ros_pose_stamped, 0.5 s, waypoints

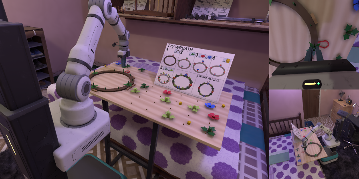R 639 165 92, 0 0 -100, 99 17 0, 13. Base. Camera -304 -523 506, 75 46 -47, 54 -84 4
pose: {position: {x: 0.6391, y: 0.1648, z: 0.0920}, orientation: {x: -0.645, y: -0.764, z: -0.001, w: 0.000}}
gripper: {position: 0.0126}
base: {forward: 0.0000, left: 0.0000, turn_left: 0.000}

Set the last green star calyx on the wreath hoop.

pose: {position: {x: 0.6407, y: 0.1648, z: 0.0664}, orientation: {x: -0.645, y: -0.764, z: -0.001, w: 0.000}}
gripper: {position: 0.0068}
base: {forward: -0.0002, left: 0.0000, turn_left: 0.000}
